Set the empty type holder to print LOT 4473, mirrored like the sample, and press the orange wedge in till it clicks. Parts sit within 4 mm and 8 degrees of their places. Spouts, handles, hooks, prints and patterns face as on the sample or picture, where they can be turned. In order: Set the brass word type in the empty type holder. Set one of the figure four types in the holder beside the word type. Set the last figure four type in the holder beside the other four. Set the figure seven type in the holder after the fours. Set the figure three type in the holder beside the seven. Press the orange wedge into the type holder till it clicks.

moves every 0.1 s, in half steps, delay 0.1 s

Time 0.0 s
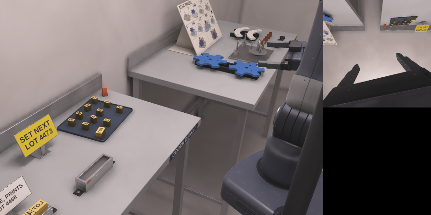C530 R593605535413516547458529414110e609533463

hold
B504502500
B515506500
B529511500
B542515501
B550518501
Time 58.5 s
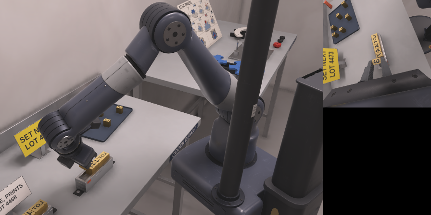C530 R452662444509585552588518456023e505559443

R500516502
R502514502
R502510502
hold
R500500502
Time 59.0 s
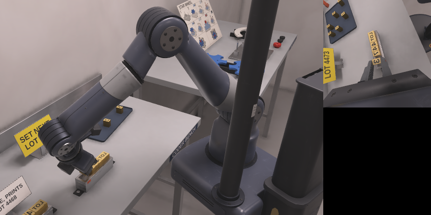C530 R452666444510585552588518455023e504560442

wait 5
R502500502
hold
hold
R500498502
hold
R502498502
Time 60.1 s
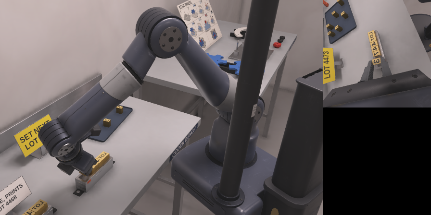C530 R452666444509585552588518455023e504560442

R504502504498500500500
R506504506
R506506508498500500500
R506506506
R504506504
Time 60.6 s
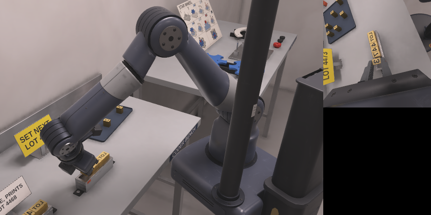C530 R453667446510585551588517455023e504560443

hold
R504502500
R504502498498500496500
R502504500496500492500
R500506502493500486500
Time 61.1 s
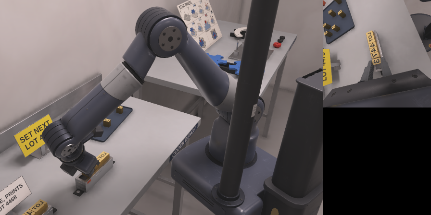C530 R453669445511586550588515455023e503561443

R500506504491500484500
R498504506491500484500
R500504506493500486500
R500502504496500492500
hold
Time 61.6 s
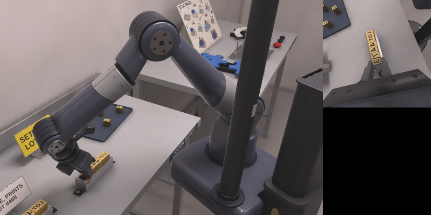C530 R453671446523587544589500454023e499564445

hold
R502500502500500502510
R502500502500500500506
hold
hold
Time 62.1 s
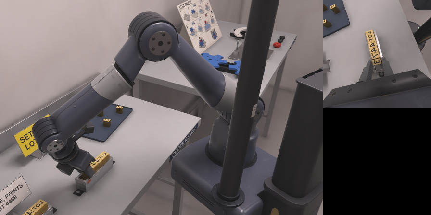C530 R453671446523587544589499454029e499564445

R500496500500500500505
R502486500
R502474504
R503464512500498502500
R501462528500494502500
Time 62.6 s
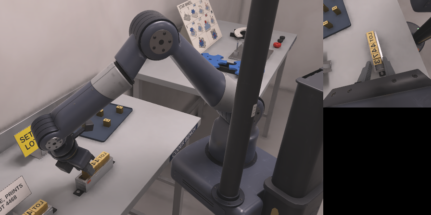C530 R453667447523587544589499455034e501561446

R499472558496488500500
R498484586494484500500
R499492608494480500500
R497498616492476500500
R498500622492476500500
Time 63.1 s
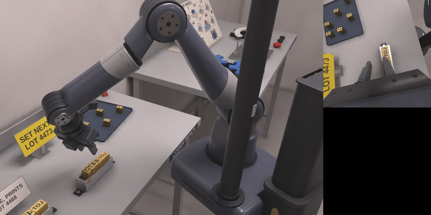C530 R452662468516589543595498468034e506553459

R498500622492476500500
R498498622494476500500
R498498622494474500500
R498498622492474500500
R497498620492476500500
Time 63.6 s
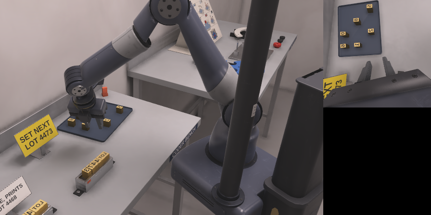C530 R451662501507592538600496491034e509550477

R498498622494476500500
R498500622494476500500
R496500622494474502500
R498500622492474502500
R497498620492476500500
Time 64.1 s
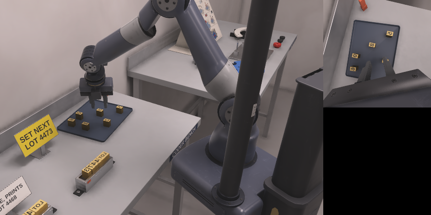C530 R449662534498595532599498514034e511552494

R498498622494476500500
R498498622494474500500
R497498620494474500500
R497502616494476500500
R497506608494478500500
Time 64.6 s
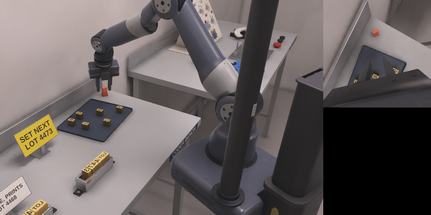C530 R448662567491597524593499536034e511561513

R498516586494482500500
R499522558496486500500
R499522528
R500518510
R500512502
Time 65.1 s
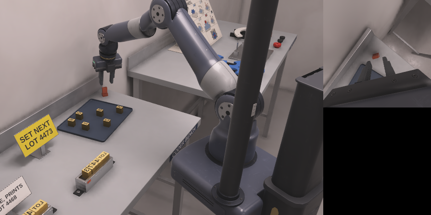C530 R447667585489598519588501548034e509571523

R502504500
hold
hold
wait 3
R502498498
R502498496
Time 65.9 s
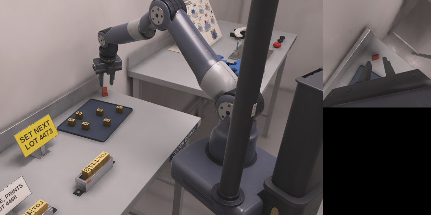C530 R447669585489597519588501548034e509571523

hold
hold
R502500500
R496508500502496500500
R492516500502494500500
R494524500
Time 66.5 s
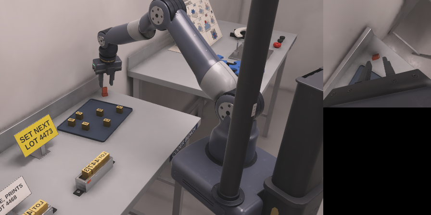C530 R446670585488597520587500549034e508572523

R498526502
R500526502
R500524502
R502518502
R502512502
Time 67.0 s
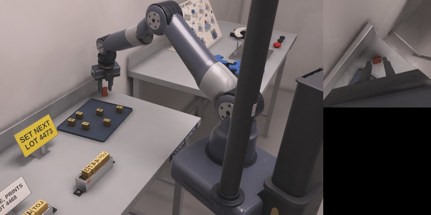C530 R445677585488597520587500550034e506576525

hold
hold
R502498500500500500476
hold
hold
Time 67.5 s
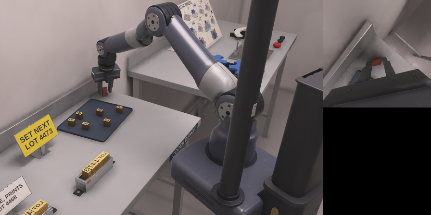C530 R445679585489597520587500550027e505577525

hold
hold
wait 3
R502482498
R502466496
R503448482500504500500
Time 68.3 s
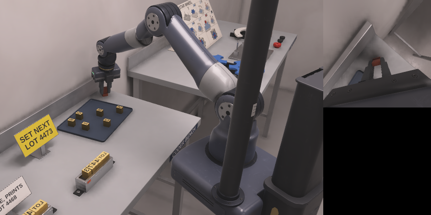C530 R445676585488597520587500550021e506575524

R504438462500508500500
R505438428500514502500
R505448398500520502500
R507468382500524502500
R506486372500524502500
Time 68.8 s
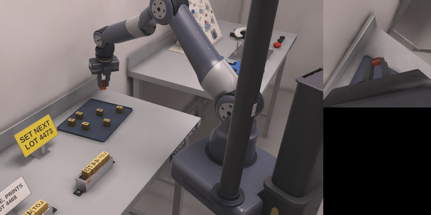C530 R446662567490597522592501539021e510559509

R506496370500524504500
R508498369500526504500
R508498369498526504500
R506500368498526504500
R506500368498526504500
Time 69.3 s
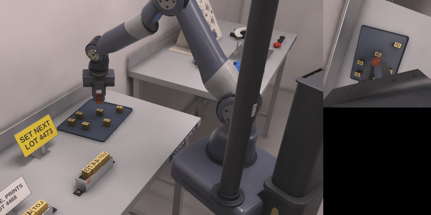C530 R447661532492597524599504516021e513550491

R508498371500526504500
R508498371500526506500
R506500372498526506500
R506500372498526506500
R506498372498526506500
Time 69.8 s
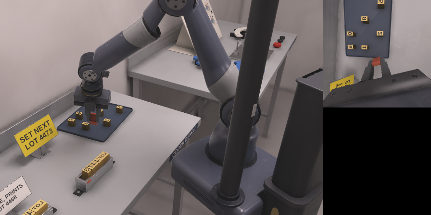C530 R448661496494596526599509492021e514546474

R506498370498526506500
R506500372498526506500
R504500372498526508500
R504500376498526508500
R505500384498524506500
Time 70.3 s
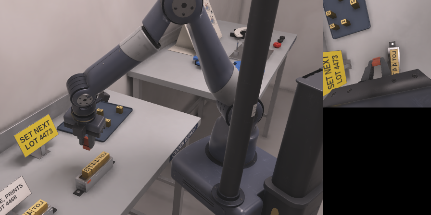C530 R450661461494596527594515468021e514548458

R503500400500520504500
R503500432500514504500
R502504462
R501510488498502500500
R502516498
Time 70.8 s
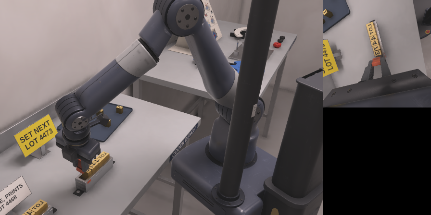C530 R450662441495596528588518456021e512550450

R502518502
R502516502
R500510502
R500504502
hold
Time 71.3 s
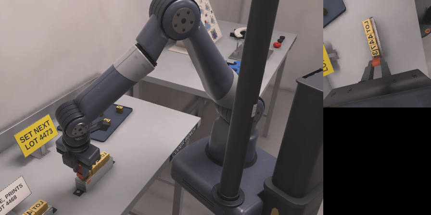C530 R450666441495596528588517456021e511552449

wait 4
R502500502
hold
hold
R502498502
hold
hold
R504500506498502502500
R506502510
R506502510
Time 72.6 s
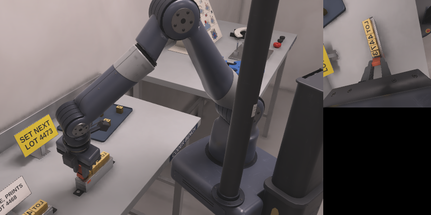C530 R451667442495596527588518455021e511552450

R504504508
R502504504
R502506502
R502504500
R504504500
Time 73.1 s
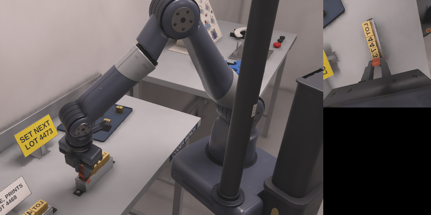C530 R451668443494596527588518455021e510552450

R506502500498500500500
R504502502496500494500
R500502502493500486500
R500504502491500482500
R498504502489500480500
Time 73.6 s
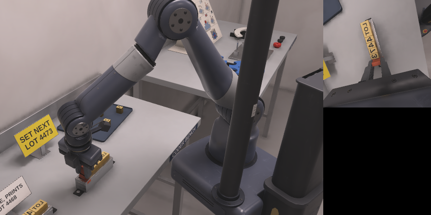C530 R451669443501597524589510455021e508553451

R500502502491500484500
hold
hold
hold
R502504500
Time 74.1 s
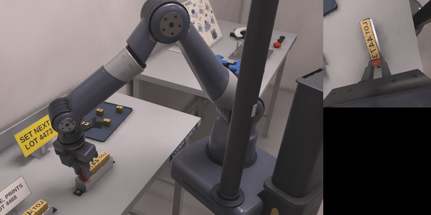C530 R451670443509598519589500455021e505555452

R502510500
R502512502
R504512504
R504518504
R504522504
